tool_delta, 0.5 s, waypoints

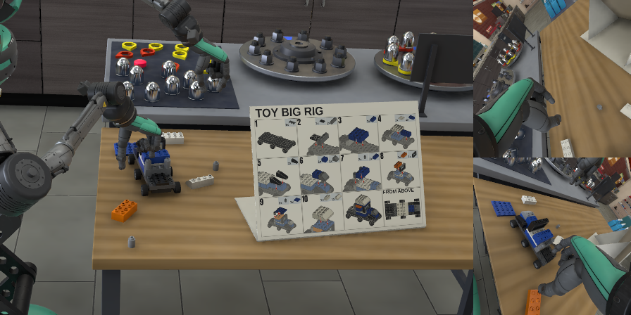R -158 859 1628, 0 100 0, 68 0 73, 51, tips 15 2 124, 15 91 125, 6 44 74, -10 40 66, -21 39 59. L 1 772 1882, -1 100 0, -95 -1 -32, 15, tips 15 -26 125, 15 -67 125, 6 -44 75, -10 -40 66, -22 -39 60. Base. Camera 969, 4 46 89, 100 -8 0

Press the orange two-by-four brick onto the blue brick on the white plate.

R456436550499499459499m500500500r500500500l500500500 L500500500500500500499t500500500i500499500m500500500r500500500l500500500 B500500500
